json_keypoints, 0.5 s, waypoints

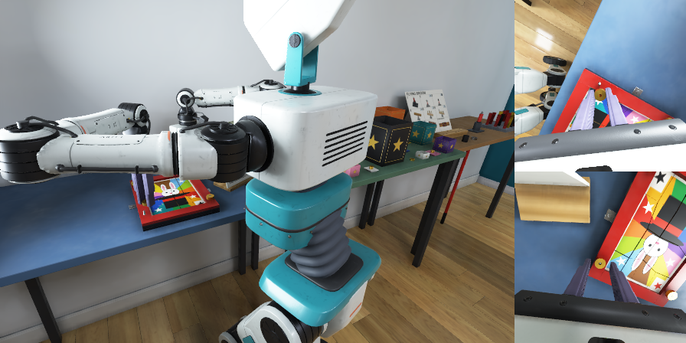R 547 25 888, 0 0 -100, -4 100 0, 41. L 402 268 888, 0 0 -100, 92 39 0, 23. Base. Camera -342 532 1323, 65 -63 -42, -69 -72 3
{"right": {"points": [547.2, 25.6, 1007.6, 548.6, -5.3, 887.7, 546.1, 56.0, 887.6]}, "left": {"points": [402.3, 268.2, 1008.0, 422.5, 276.8, 888.0, 382.5, 259.8, 888.0]}, "base": [0.0, 0.0, 0.000]}

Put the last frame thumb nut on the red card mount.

{"right": {"points": [547.3, 25.8, 1007.9, 548.6, -5.0, 887.9, 546.2, 56.2, 887.8]}, "left": {"points": [400.2, 272.1, 1006.0, 417.8, 279.5, 886.1, 382.8, 264.7, 886.0]}}
